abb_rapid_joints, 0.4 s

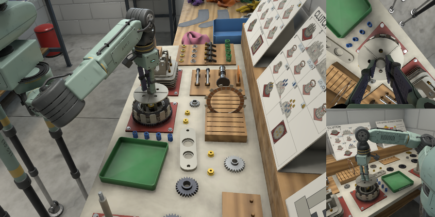R joints 50 113 -67 114 120 -100 25, 604 96 148, 0 0 -100, -72 70 0, 24. Torso joints 594. Base. Camera 832 -716 691, -18 77 -61, 98 16 -9
MoveAbsJ [49.6,112.7,-67.3,113.5,120.3,-99.7,25.4], vmax, fine, tool0;
g_MoveTo 24.4;
Set_torso [593.6];
Set_base [0.0,0.0,0.0];

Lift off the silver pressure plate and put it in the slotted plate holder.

MoveAbsJ [44.3,113.8,-70.6,94.5,116.4,-105.6,12.1], vmax, fine, tool0;
g_MoveTo 0.3;
Set_base [0.1,0.0,0.0];
